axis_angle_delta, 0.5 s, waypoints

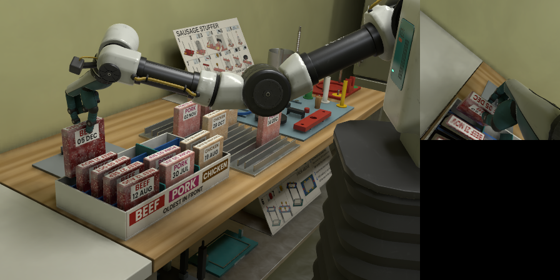R 689 -175 188, -3 2 -100, 87 -49 -3, 8, tips 16 29 124, 15 61 126, 7 45 63, -10 43 56, -22 41 51. Base. Camera 327 910 638, 6 -92 -39, -99 -9 6

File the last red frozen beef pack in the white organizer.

position: 0.0 0.0 -7.5; rotation: -0.04 -0.99 -0.11 0.1; gripper: 0.0; thumb: 0.1 1.4 -0.4; index: 0.2 -1.4 -0.5; middle: 0.0 0.0 0.0; ring: 0.0 0.0 0.0; little: 0.1 -0.1 0.1
base: 0.0 0.0 0.0
